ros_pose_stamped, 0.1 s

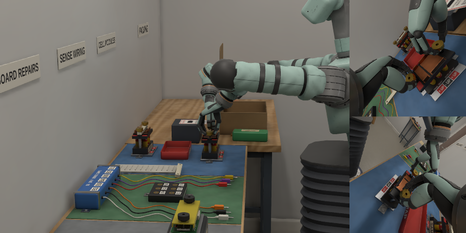R 545 -13 103, 0 -1 -100, -24 97 -1, 17, tips 12 26 104, 20 55 105, 5 54 104. L 516 88 104, -1 0 -100, -99 -14 1, 17, tips 14 -25 103, 20 -54 104, 5 -55 104. Base. Camera -158 1972 588, 39 -90 -21, -92 -39 -2
right_pose: {position: {x: 0.5446, y: -0.0133, z: 0.1026}, orientation: {x: 0.119, y: -0.993, z: 0.003, w: 0.002}}
right_gripper: {position: 0.0166}
right_thumb: {thumb_x: 0.0115, thumb_y: 0.0256, thumb_z: 0.1038}
right_index: {index_x: 0.0198, index_y: 0.0550, index_z: 0.1051}
right_middle: {middle_x: 0.0054, middle_y: 0.0544, middle_z: 0.1040}
left_pose: {position: {x: 0.5157, y: 0.0877, z: 0.1036}, orientation: {x: 0.755, y: -0.655, z: -0.001, w: 0.003}}
left_gripper: {position: 0.0173}
left_thumb: {thumb_x: 0.0142, thumb_y: -0.0249, thumb_z: 0.1033}
left_index: {index_x: 0.0197, index_y: -0.0542, index_z: 0.1045}
left_middle: {middle_x: 0.0050, middle_y: -0.0553, middle_z: 0.1040}
base: {forward: 0.0000, left: 0.0000, turn_left: 0.000}

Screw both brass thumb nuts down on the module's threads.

right_pose: {position: {x: 0.5438, y: -0.0135, z: 0.1032}, orientation: {x: -0.133, y: -0.991, z: 0.004, w: -0.001}}
right_gripper: {position: 0.0020}
right_thumb: {thumb_x: 0.0155, thumb_y: 0.0436, thumb_z: 0.0978}
right_index: {index_x: 0.0188, index_y: 0.0460, index_z: 0.1021}
right_middle: {middle_x: 0.0044, middle_y: 0.0474, middle_z: 0.1020}
left_pose: {position: {x: 0.5151, y: 0.0891, z: 0.1041}, orientation: {x: 0.567, y: -0.824, z: 0.001, w: 0.001}}
left_gripper: {position: 0.0015}
left_thumb: {thumb_x: 0.0145, thumb_y: -0.0449, thumb_z: 0.0956}
left_index: {index_x: 0.0187, index_y: -0.0422, index_z: 0.1005}
left_middle: {middle_x: 0.0050, middle_y: -0.0443, middle_z: 0.1000}
